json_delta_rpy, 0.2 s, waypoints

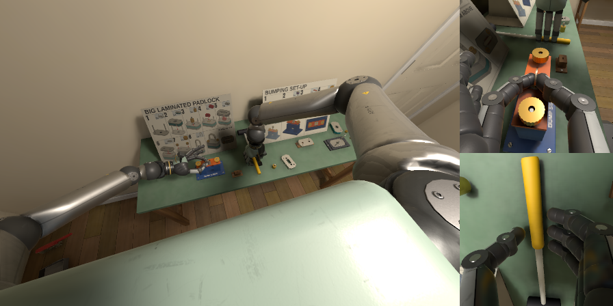R 466 -261 881, -1 -12 -99, 5 99 -12, 27, tips 0 -23 145, 23 22 146, 0 21 147, -23 22 147. L 482 -4 952, 7 -95 -31, -100 -6 -4, 0, tips 0 7 145, 23 -78 145, 0 -6 146, -23 -78 145. Base. Head -16 58. Camera 121 -20 1600, 50 -15 -85, -28 -96 0

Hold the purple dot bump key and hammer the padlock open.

{"right": {"position": {"x": -1.0, "y": -1.7, "z": -2.1}, "rotation": {"roll": 3.9, "pitch": -1.7, "yaw": 0.3}, "thumb": {"thumb_x": 0.0, "thumb_y": 0.4, "thumb_z": -0.4}, "index": {"index_x": 0.0, "index_y": -0.1, "index_z": 0.1}, "middle": {"middle_x": 0.0, "middle_y": -0.2, "middle_z": -0.4}, "ring": {"ring_x": 0.0, "ring_y": 0.2, "ring_z": -0.2}}, "left": {"position": {"x": 0.3, "y": 0.8, "z": -0.8}, "rotation": {"roll": 0.1, "pitch": 0.0, "yaw": 0.0}, "thumb": {"thumb_x": 0.0, "thumb_y": -21.2, "thumb_z": -12.1}, "index": {"index_x": 0.0, "index_y": 0.1, "index_z": 0.0}, "middle": {"middle_x": 0.0, "middle_y": 32.0, "middle_z": -21.0}, "ring": {"ring_x": 0.0, "ring_y": 0.1, "ring_z": 0.1}}, "head": {"pan": 0.1, "tilt": -0.1}}
